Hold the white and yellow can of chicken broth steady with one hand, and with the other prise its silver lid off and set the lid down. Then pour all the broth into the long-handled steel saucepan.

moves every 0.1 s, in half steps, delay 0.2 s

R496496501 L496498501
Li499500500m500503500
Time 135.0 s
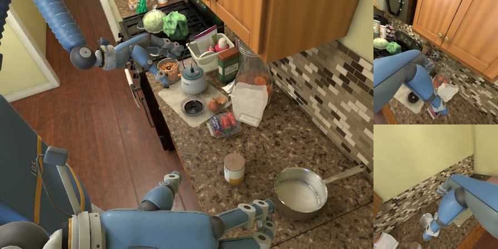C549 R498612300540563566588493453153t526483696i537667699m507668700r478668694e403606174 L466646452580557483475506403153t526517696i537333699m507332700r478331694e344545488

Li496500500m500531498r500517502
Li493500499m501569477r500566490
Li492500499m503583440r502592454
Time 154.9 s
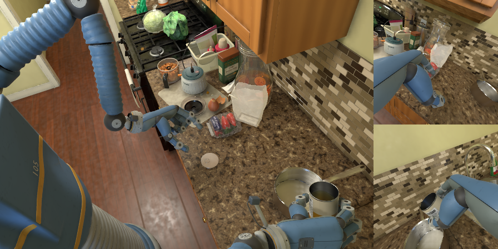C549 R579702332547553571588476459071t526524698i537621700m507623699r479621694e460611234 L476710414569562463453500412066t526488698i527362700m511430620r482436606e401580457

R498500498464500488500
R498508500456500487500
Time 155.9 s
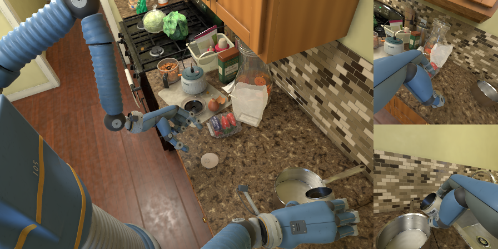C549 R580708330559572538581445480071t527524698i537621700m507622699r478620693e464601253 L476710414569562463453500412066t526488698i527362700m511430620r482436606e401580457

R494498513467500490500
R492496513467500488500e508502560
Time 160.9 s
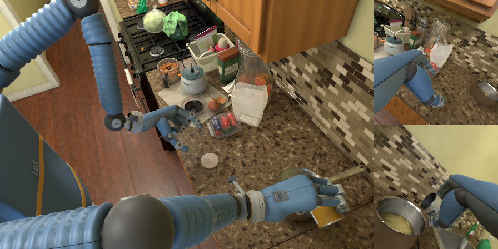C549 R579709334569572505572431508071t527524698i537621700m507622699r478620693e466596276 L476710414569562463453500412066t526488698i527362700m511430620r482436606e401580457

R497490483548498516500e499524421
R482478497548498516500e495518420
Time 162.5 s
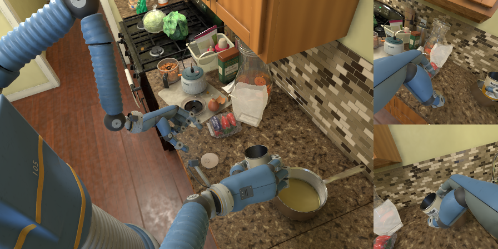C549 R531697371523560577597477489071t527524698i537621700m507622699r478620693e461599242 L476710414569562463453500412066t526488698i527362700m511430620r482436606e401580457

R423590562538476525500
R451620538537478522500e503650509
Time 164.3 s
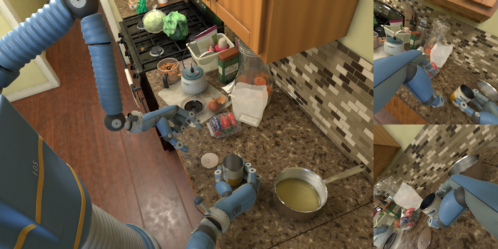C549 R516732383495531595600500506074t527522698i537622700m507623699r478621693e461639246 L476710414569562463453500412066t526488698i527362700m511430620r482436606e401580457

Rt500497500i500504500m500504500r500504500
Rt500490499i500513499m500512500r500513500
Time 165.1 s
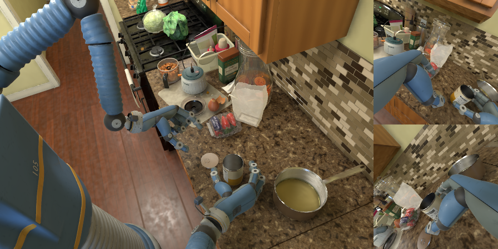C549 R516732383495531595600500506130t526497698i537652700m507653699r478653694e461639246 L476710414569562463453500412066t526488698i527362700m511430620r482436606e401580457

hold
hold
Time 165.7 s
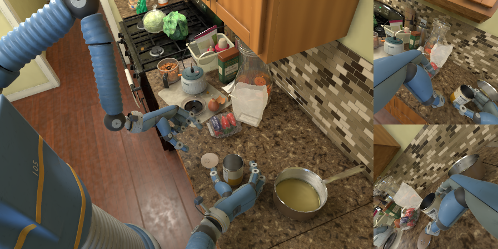C549 R516730383495531595600500505130t526497698i537652700m507653699r478653694e461639245 L476710414569562463453500412066t526488698i527362700m511430620r482436606e401580457

R498422475
R497404469498500500500
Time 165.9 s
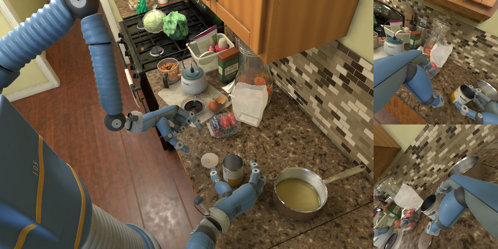C549 R516728381495531595600500505130t526497698i537652700m507653699r478653694e461636243 L476710414569562463453500412066t526488698i527362700m511430620r482436606e401580457

R492384460492498499500
R483372455486498498500e483394434
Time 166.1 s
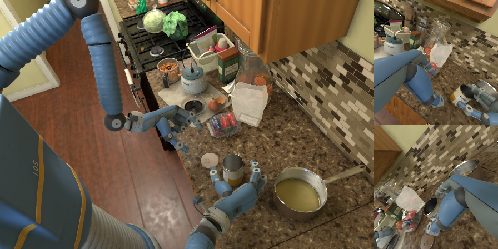C549 R517721379496532595600500505130t526497698i537652699m507653699r478653694e461631239 L476710414569562463453500412066t526488698i527362700m511430620r482436606e401580457

R476364451478498498500e472384424 Le502504500
R469364452474498498500e464382425
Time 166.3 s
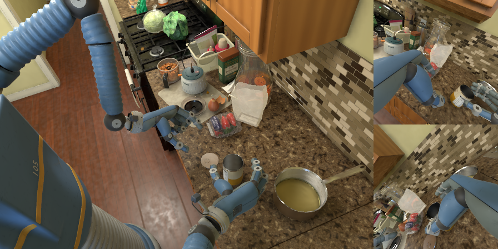C549 R516710374496536593600500504130t526497698i537652699m507653699r478653694e459622233 L476710414569562463453500412066t526488698i527362700m511430620r482436606e401580457

R468376458474496498500e466382448
R469396466476494498500e469384466
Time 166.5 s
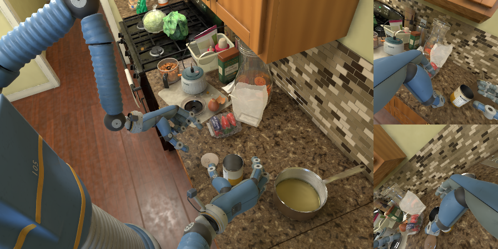C549 R514700369498543590600500503130t526497698i537652699m507653699r478653694e457611227 L476710414569562463453500412066t526488698i527362700m511430620r482436606e401580457

R475420478482494499500e478402488
R482440485486494500500
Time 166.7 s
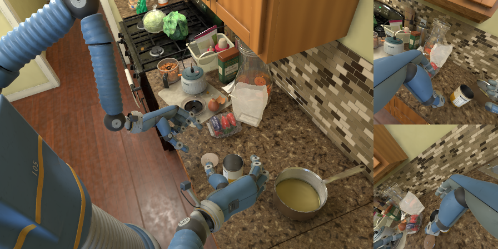C549 R512692366497549587600500503130t526497698i537652699m507653699r478653694e454601223 L476710414569562463453500412066t526488698i527362700m511430620r482436606e401580458

R487464492
hold
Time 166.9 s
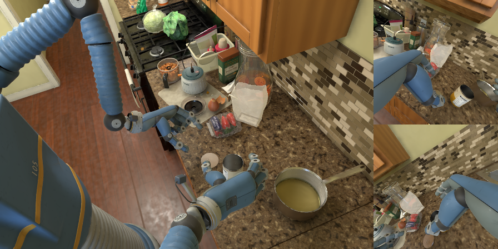C549 R510688365496552585600500504130t526497698i537652699m507653699r478653694e452593223 L476710414569562463453500412066t526488698i527362700m511430620r482436606e401580458

hold
hold
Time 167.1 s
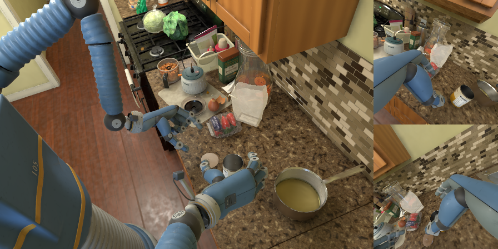C549 R510687364496553584600500505130t526497698i537652699m507653699r478653694e451590223 L476710414569562463453500412066t526488698i527362700m511430620r482436606e401580457

R498494502
hold
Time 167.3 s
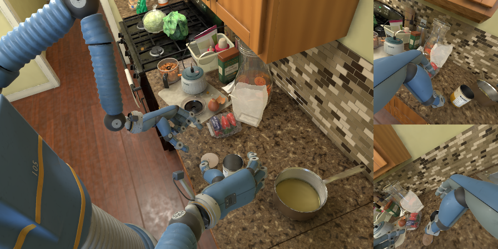C549 R510687364495553584600500506130t526497698i537652699m507653699r478653694e451590222 L476710414569562463453500412066t526488698i527362700m511430620r482436606e401580457

hold
hold
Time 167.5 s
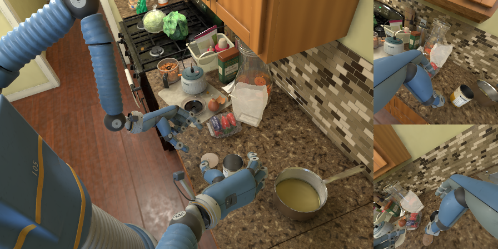C549 R510687364495553585600500506130t526497698i537652699m507653699r478653694e451590222 L476710414569562463453500412066t526488698i527362700m511430620r482436606e401580457

R495494505
hold
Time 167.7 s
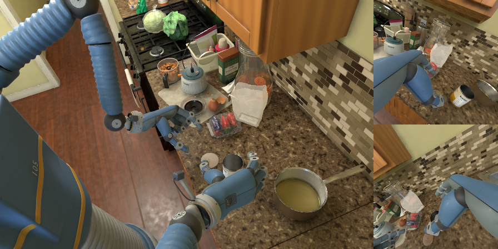C549 R510687364495553585600500506130t526497698i537652699m507653699r478653694e451590222 L476710414569562463453500412066t526488698i527362700m511430620r482436606e401580457

hold
hold
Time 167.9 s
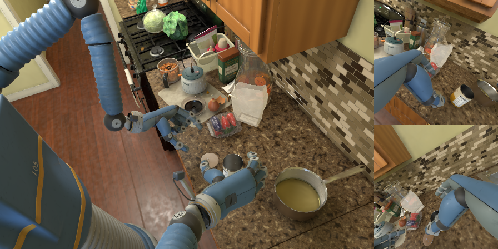C549 R510686365495553585600500506130t526497698i537652699m507653699r478653694e451590222 L476710414569562463453500412066t526488698i527362700m511430620r482436606e401580457

R498496502
hold
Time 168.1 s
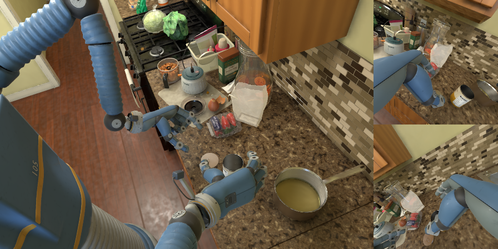C549 R510686365495553585600500506130t526497698i537652699m507653699r478653694e451590223 L476710414569562463453500412066t526488698i527362700m511430620r482436606e401580457

hold
hold
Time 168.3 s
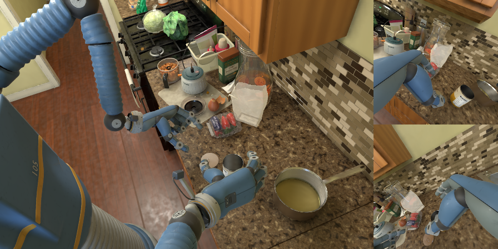C549 R510686365495553585600500506130t526497698i537652699m507653699r478653694e451590223 L476710414569562463453500412066t526488698i527362700m511430620r482436606e401580457

hold
hold
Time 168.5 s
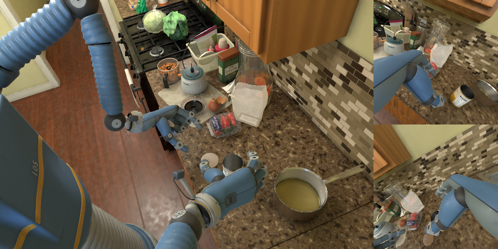C549 R510686365495553585600500506130t526497698i537652699m507653699r478653694e451590223 L476710414569562463453500412066t526488698i527362700m511430620r482436606e401580457

hold
hold
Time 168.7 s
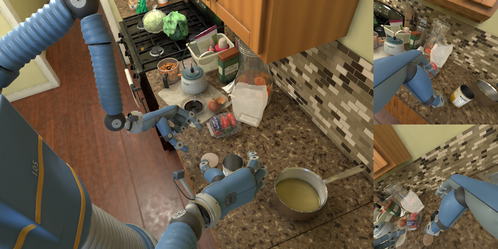C549 R510686365495553585600500506130t526497698i537652699m507653699r478653694e451590223 L476710414569562463453500412066t526488698i527362700m511430620r482436606e401580457

hold
hold
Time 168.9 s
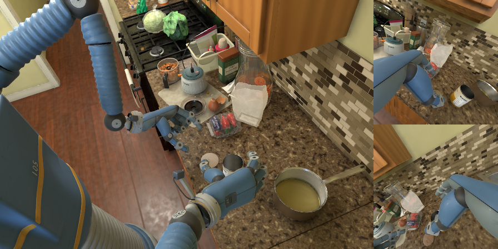C549 R510686365495553585600500506130t526497698i537652699m507653699r478653694e451590223 L476710414569562463453500412066t526488698i527362700m511430620r482436606e401580457

hold
hold
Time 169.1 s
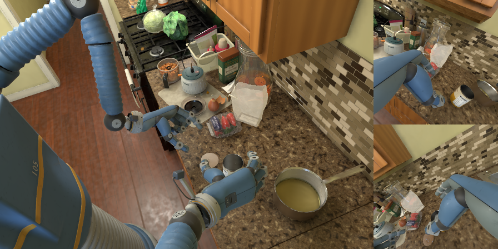C549 R510686365495553585600500506130t526497698i537652699m507653699r478653694e451590223 L476710414569562463453500412066t526488698i527362700m511430620r482436606e401580457

hold
hold
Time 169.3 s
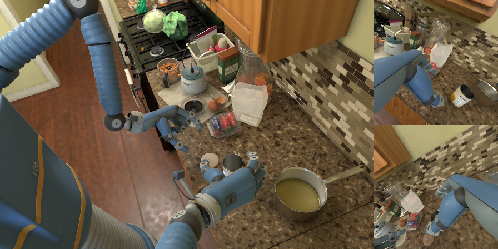C549 R510686365495553585600500506130t526497698i537652699m507653699r478653694e451590223 L476710414569562463453500412066t526488698i527362700m511430620r482436606e401580457

hold
hold
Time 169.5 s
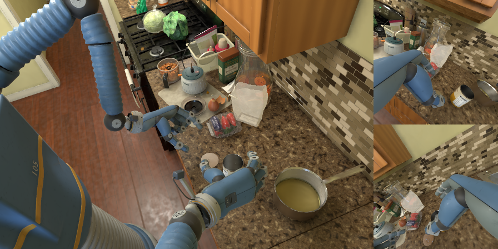C549 R510686365495553585600500506130t526497698i537652699m507653699r478653694e451590223 L476710414569562463453500412066t526488698i527362700m511430620r482436606e401580457

done
